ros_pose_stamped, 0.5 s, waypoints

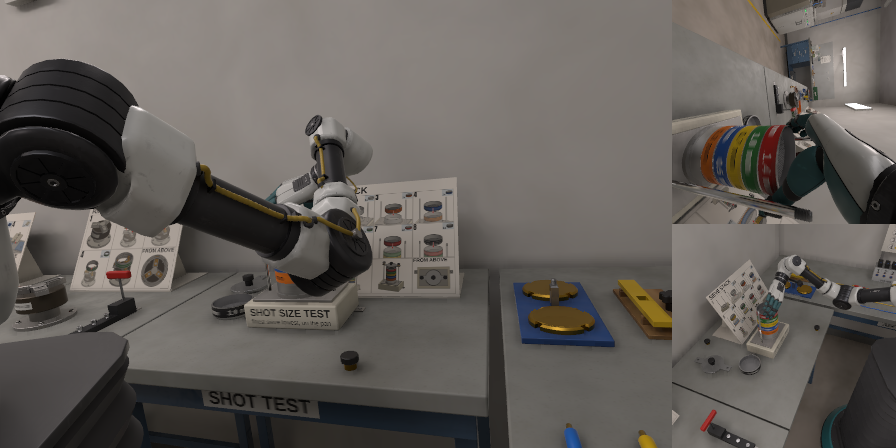R 588 -340 210, 62 16 -77, -13 99 10, 96, tips 15 -18 120, 21 112 121, 4 112 122, -13 112 118, -28 109 99. Base. Camera -370 -375 367, 98 -6 -17, -8 -99 -11
pose: {position: {x: 0.5879, y: -0.3405, z: 0.2104}, orientation: {x: -0.046, y: 0.939, z: 0.067, w: 0.335}}
gripper: {position: 0.0960}
thumb: {thumb_x: 0.0152, thumb_y: -0.0180, thumb_z: 0.1196}
index: {index_x: 0.0214, index_y: 0.1117, index_z: 0.1209}
middle: {middle_x: 0.0042, middle_y: 0.1124, middle_z: 0.1216}
ring: {ring_x: -0.0129, ring_y: 0.1123, ring_z: 0.1181}
little: {little_x: -0.0277, little_y: 0.1088, little_z: 0.0992}
base: {forward: 0.0000, left: 0.0000, turn_left: 0.000}

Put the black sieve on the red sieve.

pose: {position: {x: 0.5759, y: -0.3311, z: 0.2318}, orientation: {x: -0.046, y: 0.938, z: 0.062, w: 0.339}}
thumb: {thumb_x: 0.0150, thumb_y: -0.0187, thumb_z: 0.1190}
index: {index_x: 0.0214, index_y: 0.1114, index_z: 0.1211}
middle: {middle_x: 0.0043, middle_y: 0.1127, middle_z: 0.1214}
ring: {ring_x: -0.0129, ring_y: 0.1121, ring_z: 0.1185}
little: {little_x: -0.0283, little_y: 0.1101, little_z: 0.0984}
base: {forward: 0.0001, left: 0.0001, turn_left: 0.001}
